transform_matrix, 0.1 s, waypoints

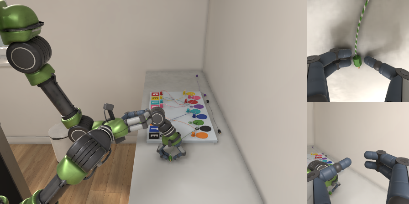R 518 36 1246, 82 55 13, 49 -81 32, 25, tips 0 -22 129, 12 21 130, -12 21 131. L 606 225 861, -3 -5 -100, 96 -28 -1, 24, tips 0 21 129, 12 -20 130, -12 -20 131. Base. Camera 557 -569 1629, -3 87 -50, 100 2 -3
right matrix: -0.286 0.490 0.823 0.518 0.201 -0.810 0.551 0.036 0.937 0.323 0.134 1.246; gripper: 0.025; thumb: 0.000 -0.022 0.129; index: 0.012 0.021 0.130; middle: -0.012 0.021 0.131
left matrix: 0.278 0.960 -0.027 0.606 0.959 -0.279 -0.046 0.225 -0.052 -0.013 -0.999 0.861; gripper: 0.024; thumb: 0.000 0.021 0.129; index: 0.012 -0.020 0.130; middle: -0.012 -0.020 0.131
base: 0.000 0.000 0.000

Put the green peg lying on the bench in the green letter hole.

right matrix: -0.274 0.494 0.825 0.518 0.207 -0.808 0.552 0.036 0.939 0.322 0.119 1.245; middle: -0.012 0.020 0.131
left matrix: 0.277 0.960 -0.029 0.606 0.959 -0.278 -0.046 0.225 -0.052 -0.015 -0.999 0.859; gripper: 0.019; thumb: 0.000 0.017 0.129; index: 0.012 -0.016 0.130; middle: -0.012 -0.016 0.131
